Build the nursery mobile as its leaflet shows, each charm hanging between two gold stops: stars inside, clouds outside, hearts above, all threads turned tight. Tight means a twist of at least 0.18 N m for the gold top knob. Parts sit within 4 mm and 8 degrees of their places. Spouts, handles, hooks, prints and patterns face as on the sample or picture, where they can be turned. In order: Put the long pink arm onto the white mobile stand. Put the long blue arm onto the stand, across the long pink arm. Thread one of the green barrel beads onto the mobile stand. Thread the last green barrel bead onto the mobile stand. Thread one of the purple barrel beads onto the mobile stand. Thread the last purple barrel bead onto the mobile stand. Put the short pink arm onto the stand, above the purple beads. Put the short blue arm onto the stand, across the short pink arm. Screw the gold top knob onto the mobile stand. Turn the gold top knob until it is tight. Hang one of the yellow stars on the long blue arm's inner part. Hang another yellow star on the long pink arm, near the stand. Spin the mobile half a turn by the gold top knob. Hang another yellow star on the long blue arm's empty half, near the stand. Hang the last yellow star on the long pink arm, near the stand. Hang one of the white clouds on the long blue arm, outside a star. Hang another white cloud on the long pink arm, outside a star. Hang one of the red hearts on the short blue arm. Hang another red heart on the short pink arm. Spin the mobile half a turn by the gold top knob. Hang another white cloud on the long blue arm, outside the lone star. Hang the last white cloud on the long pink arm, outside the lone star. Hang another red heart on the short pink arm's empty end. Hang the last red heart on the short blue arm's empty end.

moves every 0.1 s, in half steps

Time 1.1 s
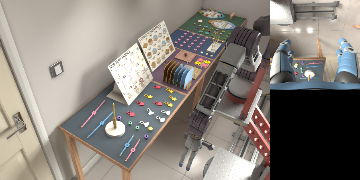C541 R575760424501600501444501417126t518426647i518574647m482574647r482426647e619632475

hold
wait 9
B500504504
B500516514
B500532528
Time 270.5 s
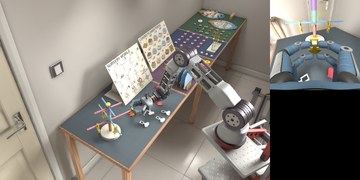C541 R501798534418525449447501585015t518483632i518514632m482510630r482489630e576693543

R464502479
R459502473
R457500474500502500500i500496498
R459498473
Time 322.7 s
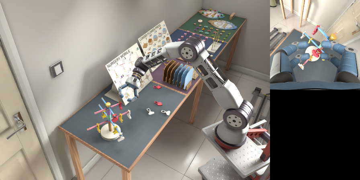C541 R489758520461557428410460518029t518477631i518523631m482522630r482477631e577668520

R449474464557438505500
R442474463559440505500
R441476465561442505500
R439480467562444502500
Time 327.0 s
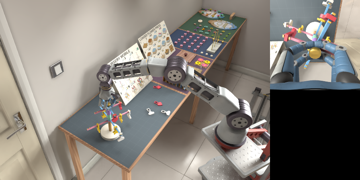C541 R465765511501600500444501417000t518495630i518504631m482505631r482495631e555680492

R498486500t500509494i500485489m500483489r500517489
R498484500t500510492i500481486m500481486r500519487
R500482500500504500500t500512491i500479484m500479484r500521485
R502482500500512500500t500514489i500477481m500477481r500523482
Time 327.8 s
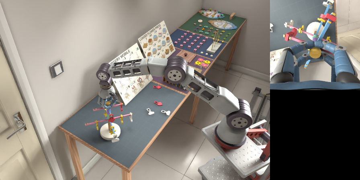C541 R465762511502600500423501437000t518494630i518504631m482505631r482495631e555680492

R502486502500564500500
R502492502500566500500
R504492502500566500500
R504490502500566502500
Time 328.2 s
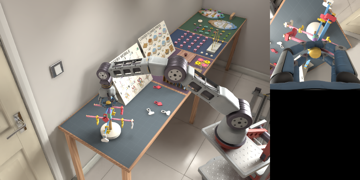C541 R466762512502600500403502478000t518494630i518504631m482505631r482495631e556680492

R502492502500566502500
R502492502500566500500
R502490502500568500500
R502492502500568500500
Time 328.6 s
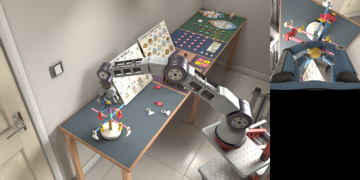C541 R466762512502600500403502524000t518494630i518504631m482505631r482495631e556679492

R504490502500566502500
R504492502500566500500
R504490502500566500500
R502492502500566500500
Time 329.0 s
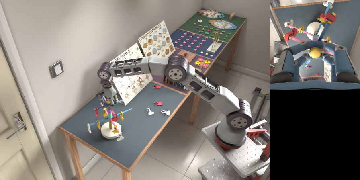C541 R467762513502600500424501565000t518494630i518504631m482505631r482495631e556679492

R502492502502566502500
R502490500502566500500
R504492500500566500500
R504492502500566500500
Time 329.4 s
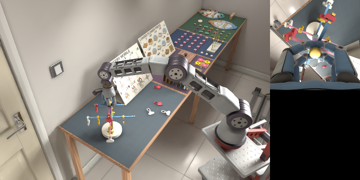C541 R467762513502600500461501592000t518494630i518504631m482505631r482495631e557678492

R504492502500568502500
R502492502500568500500
R502490502500566500500
R502492502500566500500
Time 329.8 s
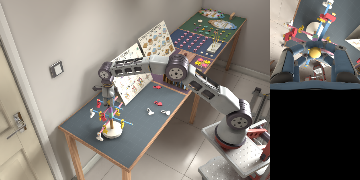C541 R467762513502600500507500600000t518494630i518504631m482505631r482495631e557678493

R504492500502562500500
R502492502502556500500
R502492500500544500500
R502490502500530502500
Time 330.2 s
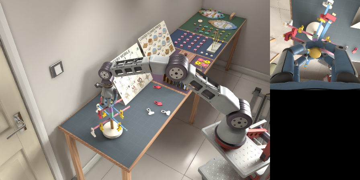C541 R468762513502600500542499591000t518494630i518504631m482505631r482495631e557678493

R502492500500518502500
R502496500
R500502500
R500502500
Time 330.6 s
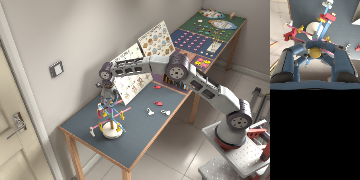C541 R468763513501600500547499588000t518494630i518504631m482505631r482495631e557677493

R500500500
R502498500
R502496500
R500496500
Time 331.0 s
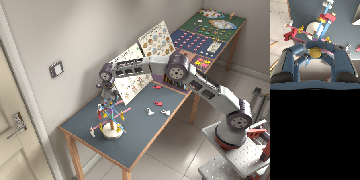C541 R468764514501600500547499588000t518495630i518504631m482505631r482495631e557677493

R500496500
hold
R502498500
hold
hold
hold
R500492500
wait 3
R500492500
hold
Rr500524480
Rt500514488i500476479m500476479r500523480
R500500500t500509492i500485487m500484487r500515487
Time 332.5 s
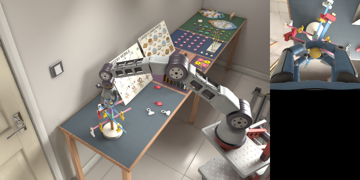C541 R468764514501600500547499588000t518494630i518504631m482505631r482495631e557678493

Rt500500498i500498497m500497497r500503497
Rt500494500i500506500m500505500r500495500
Rt500491501i500510500m500509500r500491500
Rt500489501i500512500m500511499r500489500
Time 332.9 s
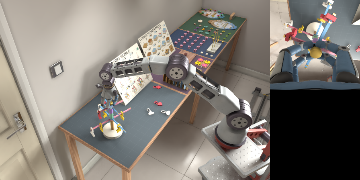C541 R468764514501600500547500588008t518487630i518511631m482511631r482489630e557678493

Rt500489500i500512500m500512499r500488500
Rt500490500i500512499m500512499r500489500
Ri500508500m500508500r500492500
Rt500498500i500504500m500504500r500496500
